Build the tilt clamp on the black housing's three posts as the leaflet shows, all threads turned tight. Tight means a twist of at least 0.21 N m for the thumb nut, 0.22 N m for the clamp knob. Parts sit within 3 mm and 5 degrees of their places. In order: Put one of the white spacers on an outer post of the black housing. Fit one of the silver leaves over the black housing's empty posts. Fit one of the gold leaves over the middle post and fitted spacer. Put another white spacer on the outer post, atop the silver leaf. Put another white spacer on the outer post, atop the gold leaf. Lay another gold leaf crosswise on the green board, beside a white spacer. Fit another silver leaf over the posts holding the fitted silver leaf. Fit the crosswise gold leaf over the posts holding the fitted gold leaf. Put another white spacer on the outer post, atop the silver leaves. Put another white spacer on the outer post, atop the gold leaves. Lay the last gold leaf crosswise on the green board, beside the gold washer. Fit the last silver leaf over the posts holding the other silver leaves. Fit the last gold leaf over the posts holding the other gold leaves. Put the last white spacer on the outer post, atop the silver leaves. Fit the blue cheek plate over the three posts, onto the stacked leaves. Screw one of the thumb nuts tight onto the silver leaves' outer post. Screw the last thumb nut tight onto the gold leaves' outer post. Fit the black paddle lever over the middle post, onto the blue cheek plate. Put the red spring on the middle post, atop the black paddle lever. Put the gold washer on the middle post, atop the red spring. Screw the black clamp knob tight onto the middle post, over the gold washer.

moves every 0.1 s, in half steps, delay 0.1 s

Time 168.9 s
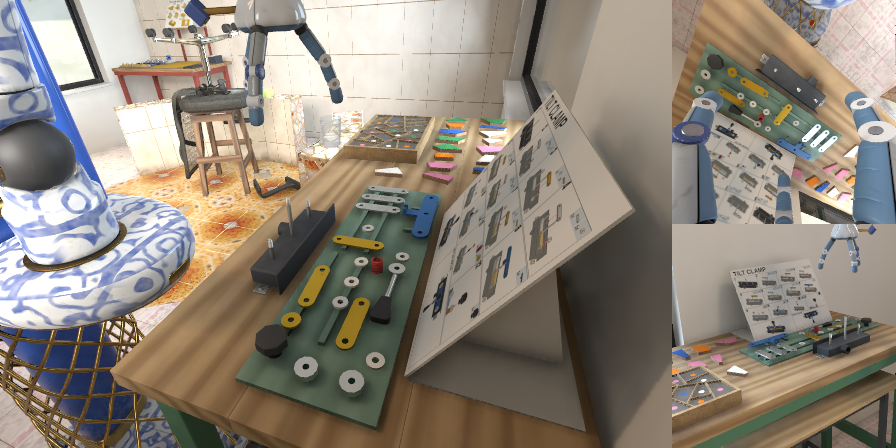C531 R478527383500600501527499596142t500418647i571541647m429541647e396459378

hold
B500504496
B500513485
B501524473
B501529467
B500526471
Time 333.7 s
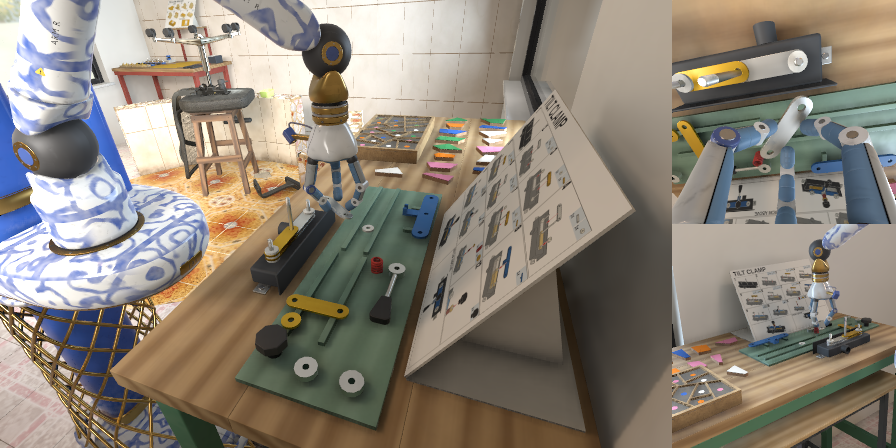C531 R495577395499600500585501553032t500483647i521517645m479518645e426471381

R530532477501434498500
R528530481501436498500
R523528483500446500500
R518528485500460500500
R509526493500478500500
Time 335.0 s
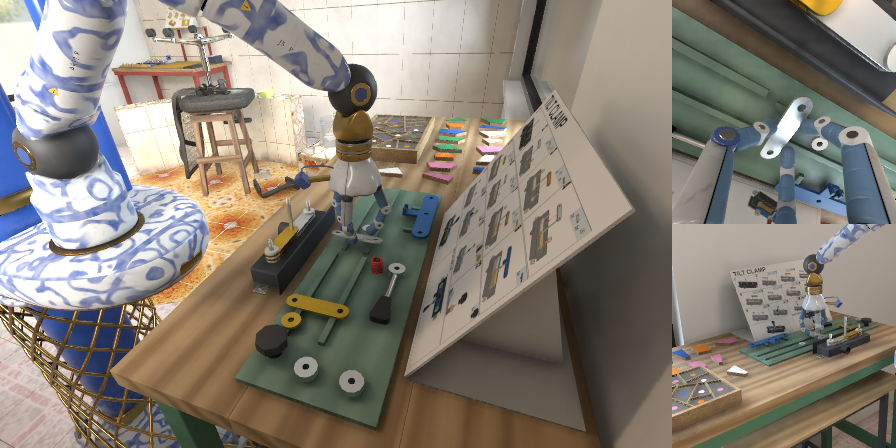C531 R503589389500600500538500592032t500483647i521517645m479518645e437482372

Rt500481501i515505502m485505502
Rt500476501i519507502m481506502
Rt500477500i515506501m486506501
hold
hold
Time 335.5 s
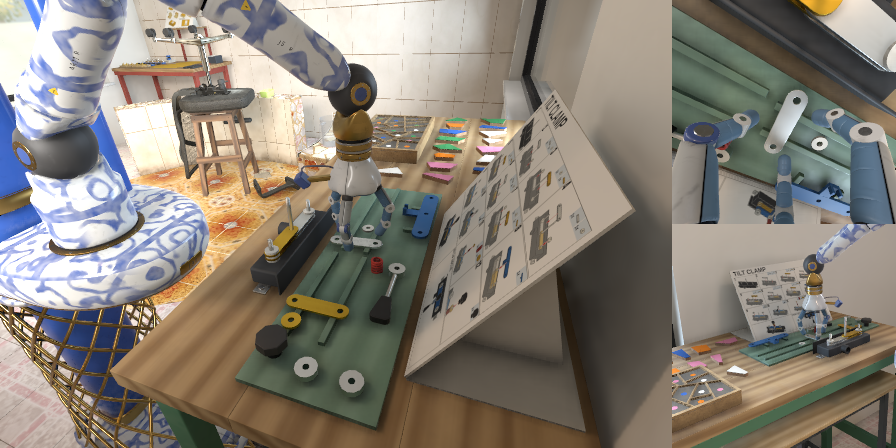C531 R503589389500600500538500592072t500457647i538523647m461523647e437481372

hold
hold
R500494500
hold
R500496500
hold
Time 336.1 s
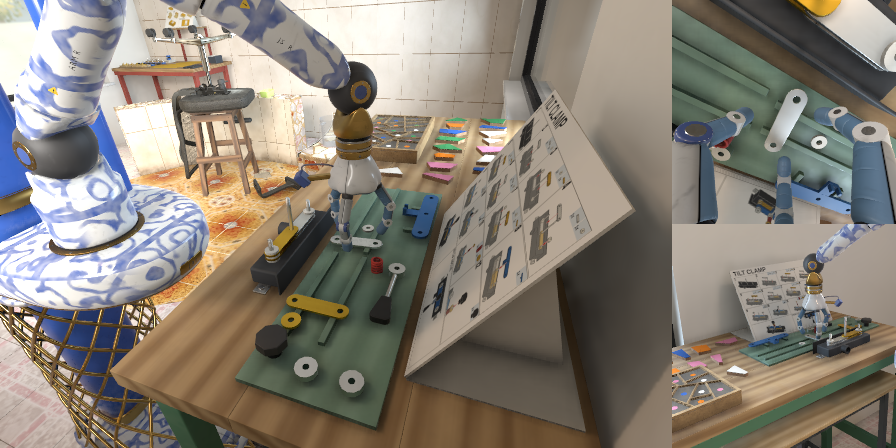C531 R504588389500600500538500592077t500453647i540523647m460524647e437481372

hold
R504510500500490500500
R509520499501480498500
R507526498501484498500
R501524498
R498514499
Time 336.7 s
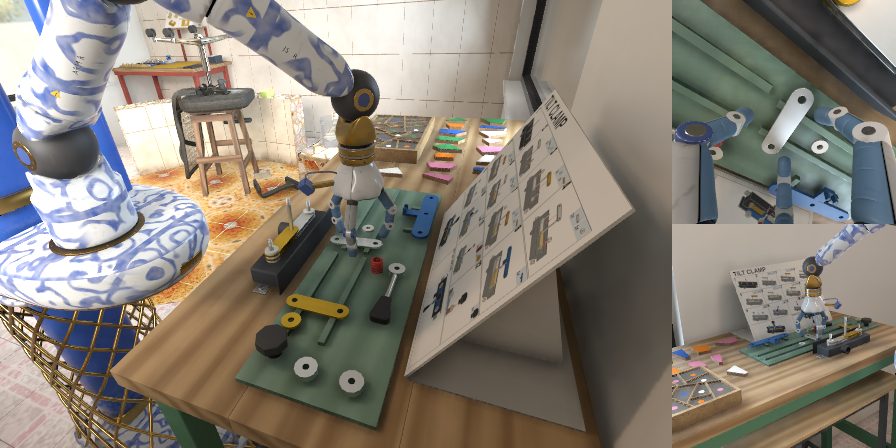C531 R505592389500600500529500596077t500453647i540523647m460524647e439483371

hold
hold
Rt500505500i496497500m504497500
hold
Rt500505500m504497500
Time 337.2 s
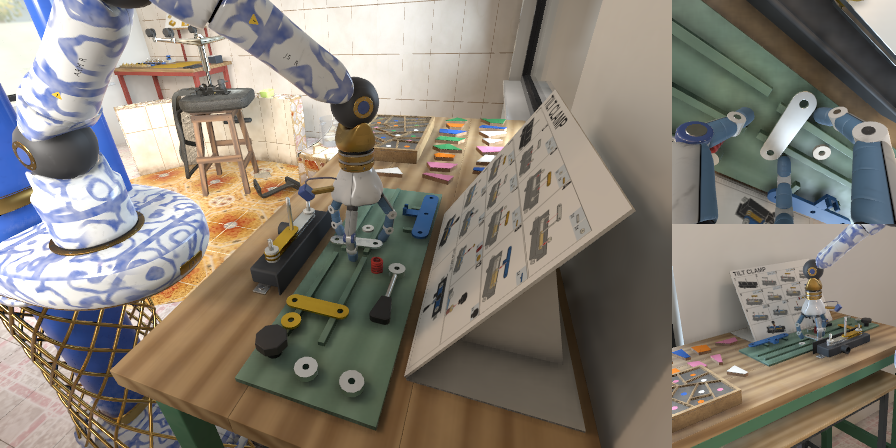C531 R505593389501600500529500596074t500455647i540523647m461523647e439484371

Rt500505500i496498500m505497500
Rt500505500i496498500m505497500
Rt500506500i496498500m505497500
Rt500506500i496498500m505497500
Rt500506500i495498500m501500500
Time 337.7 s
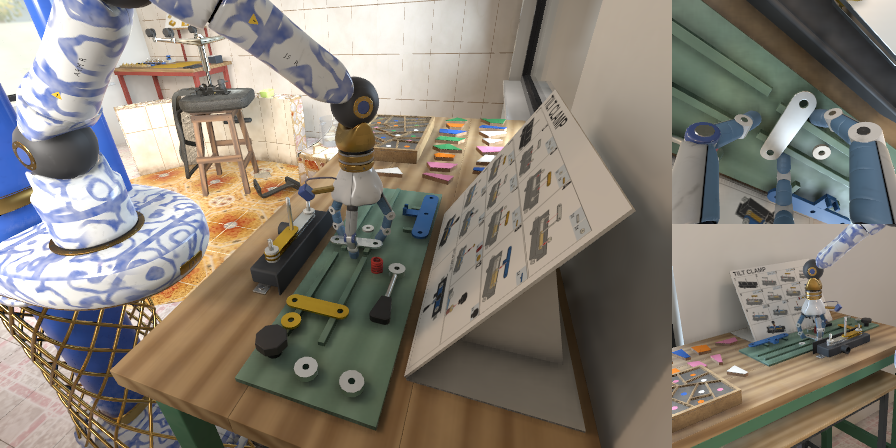C531 R505593389501600500529500596062t500463647i536520647m466520647e439484371

Rt500506500i495498500
Rt500506500i499500500
Rt500506500
Rt500506500
Rt500506500
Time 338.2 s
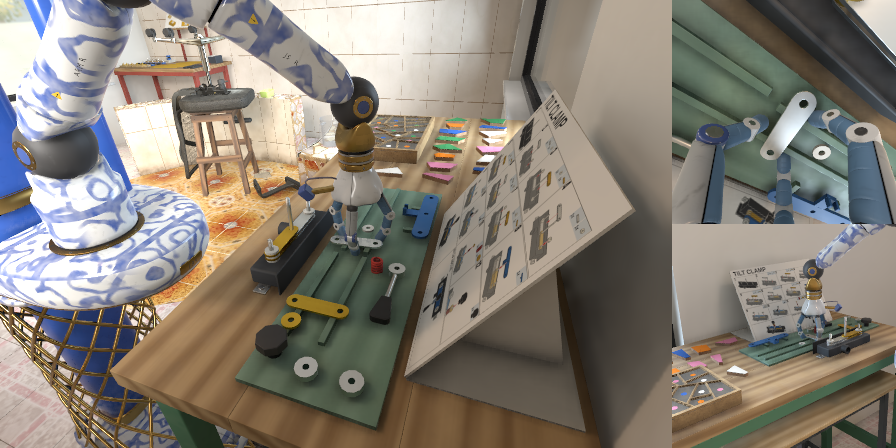C531 R505593389501600500529500596054t500473647i534520647m466520647e439484371

Rt500506500
Rt500506500
Rt500506500
Rt500506500
Rt500502499i497498499m504498499
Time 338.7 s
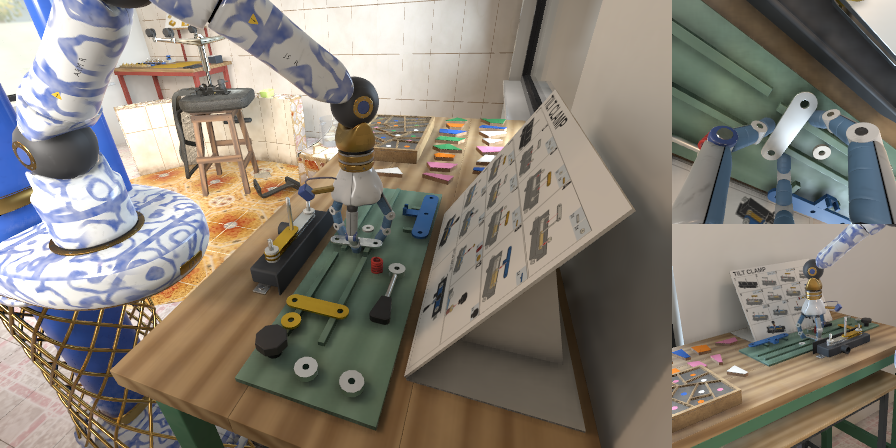C531 R505593389501600500529500596050t500481648i534520647m466521647e439484371

Rt500505497i492495498m509494498
Rt500508496i488492497m513492496
Rt500508496i487492497m513492496
Ri488493497
hold
hold
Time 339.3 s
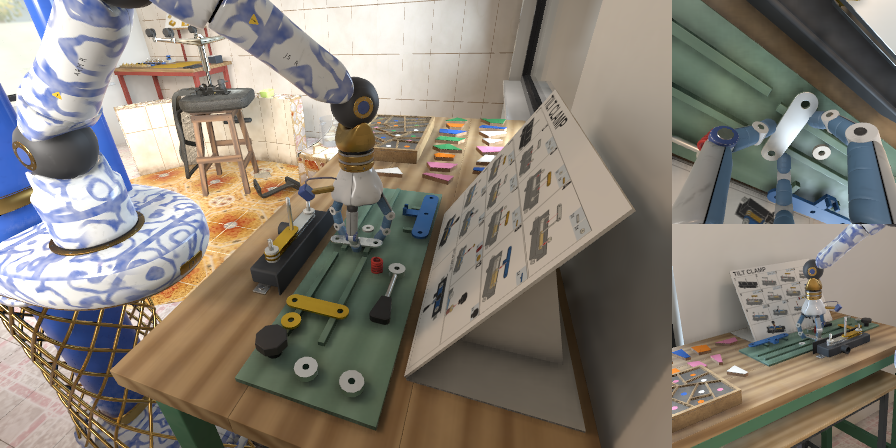C531 R505593389501600500529500596047t500482646i533519646m467519647e440484371

R500484500
R497468501500506500500
R484458509500532500500
R472454519500560500500t500509496i496494498m505494498
R462452529500582500500
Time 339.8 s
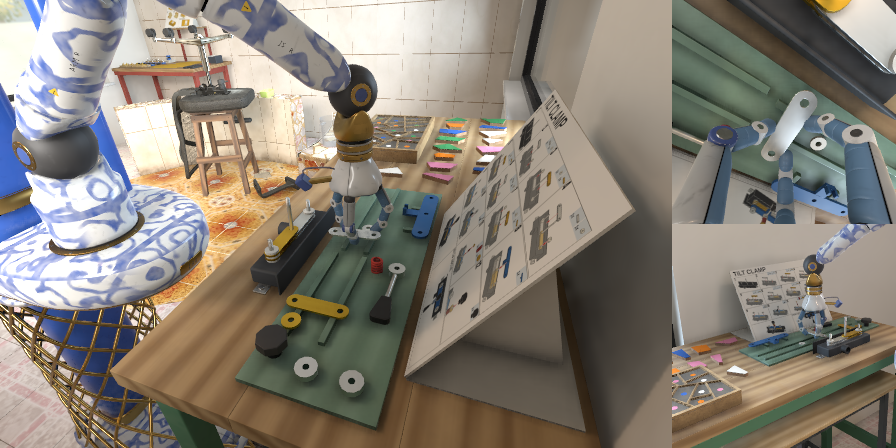C531 R503588390501600500538500592039t500481646i526518645m473519645e437481372

R457456531500592500500i498495499m504493498
R455456530500596500500
R455456530502596501500
R455456530502596501500i498494499m503492499
R457458531501594503500
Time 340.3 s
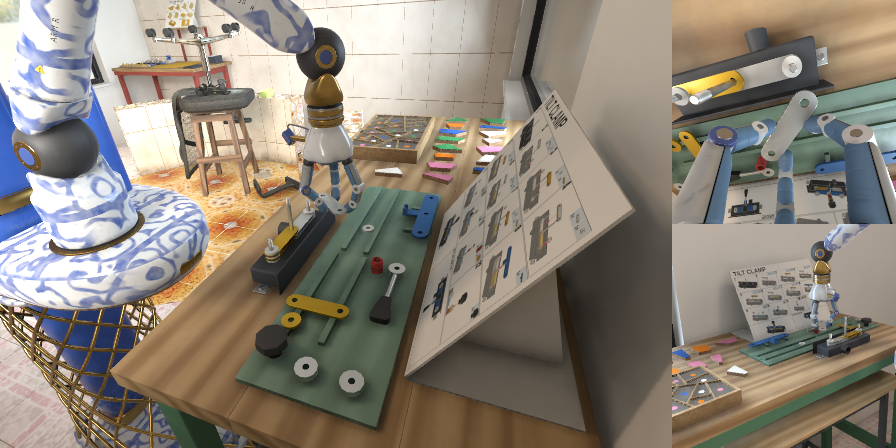C531 R492576398501600500595499533039t500481646i526518645m473518645e424469384

R462464529499584502500
R471472521500566500500t500509496i499493499m504491498
R483482513500540500500
R489490507502522501500
R497496501
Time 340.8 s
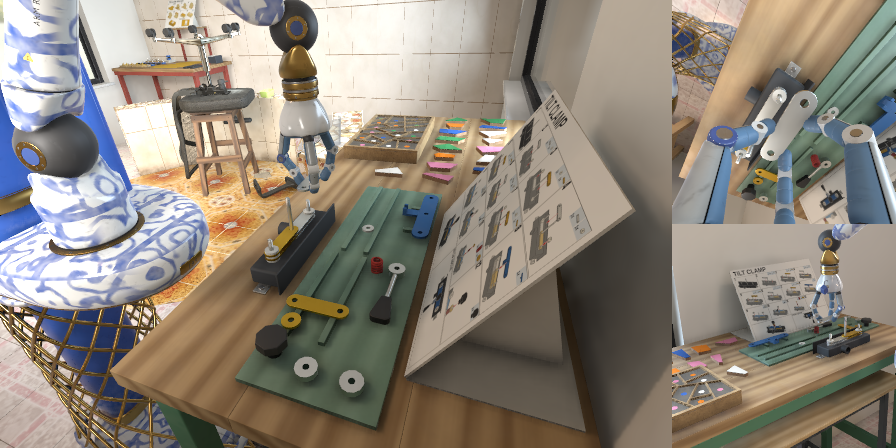C531 R483567404501600500594499466040t500480646i526518645m472517646e413463390

hold
Ri500493499m503492498
hold
hold
R488498491499500497500
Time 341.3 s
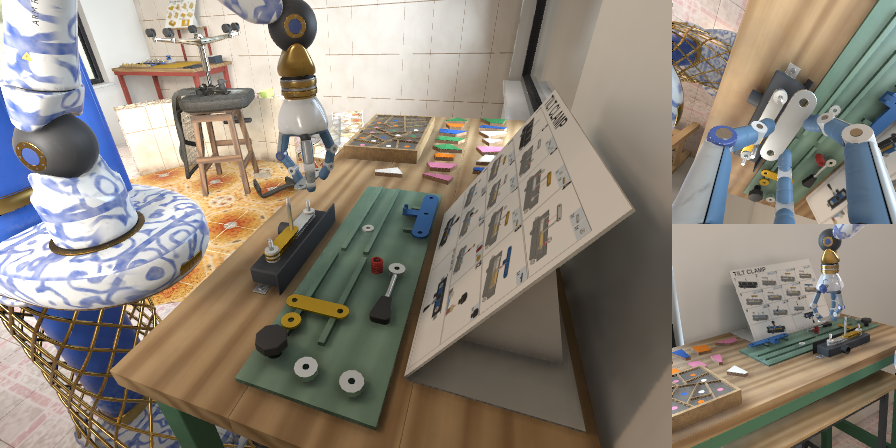C531 R482567404500600500593500463040t500480646i527517645m472517645e413463390

R477498481496500492500m502492499
R472500477497500490500
R476502478497502490500
R485504484
R489504490499500497500
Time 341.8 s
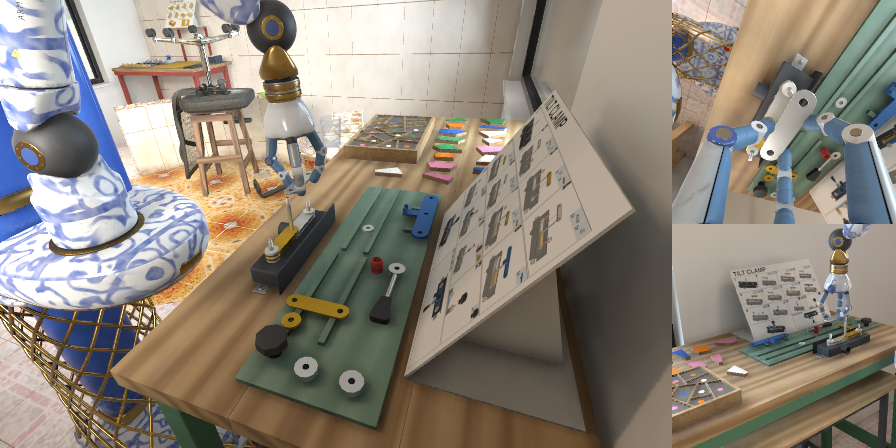C531 R478567400507600498592493462040t500480646i527517645m472517646e406460391

R495504496
R498504499i501493499
R500508500
R500508500
R500504500
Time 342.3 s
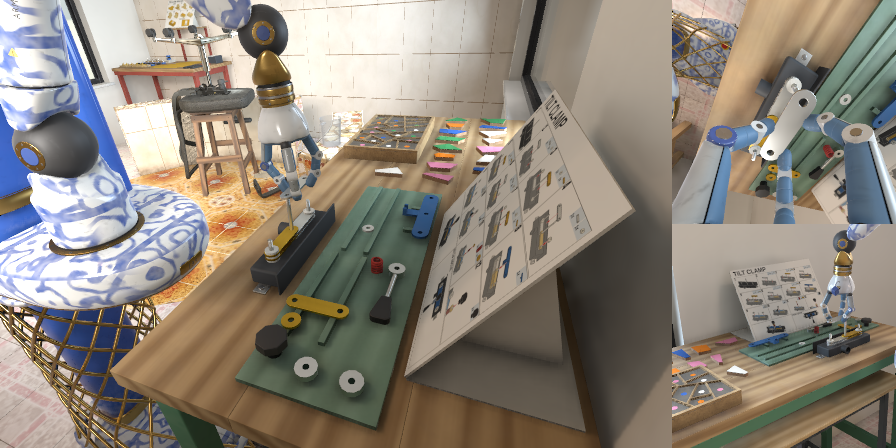C531 R476569399508600498592492462040t500480646i527516645m473517646e405460391

hold
R500500500
hold
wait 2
R498510499
R498518499
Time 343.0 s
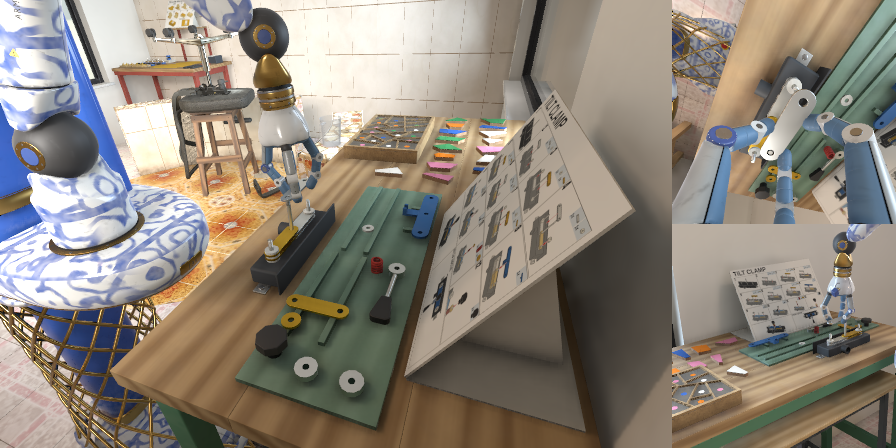C531 R476570399508600498592492462040t500480646i527516645m473517646e405460391

R500518500
R500512500
R500506500
R500500500499500497500
hold
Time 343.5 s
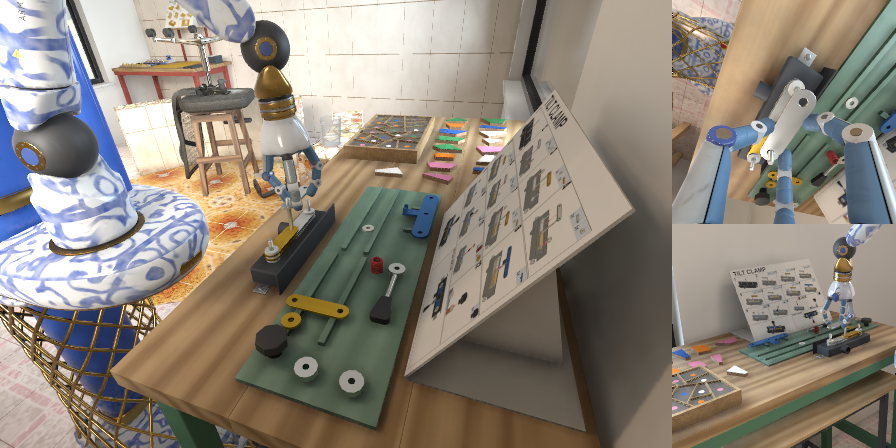C531 R476573398508600498592491462040t500480646i527516645m473517646e407461390

R500500500500500500500
R500500500
hold
hold
hold
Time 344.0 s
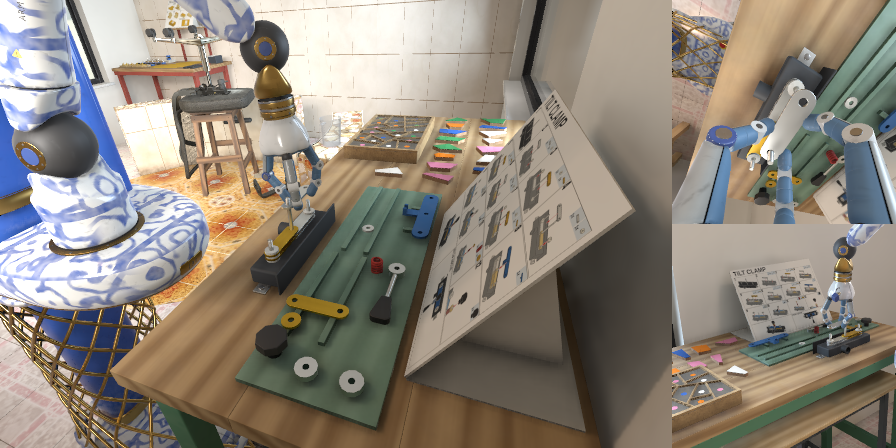C531 R476573399508600498592491462040t500480646i527516645m473517646e407461390

R500510500500502500500
R500520500
R500524500t500511495i500495500m501492498
R500524500
R500518500
